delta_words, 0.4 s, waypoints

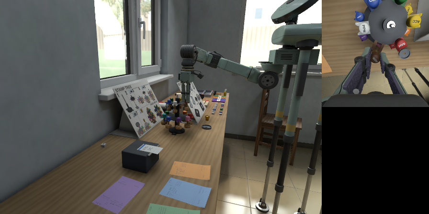R 141 227 1052, 0 100 0, 46 0 89, 19. Base. Camera 436, 0 25 97, 100 0 0

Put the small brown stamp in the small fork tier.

R left 14 down 12 away 15 tipaway 0 close 18
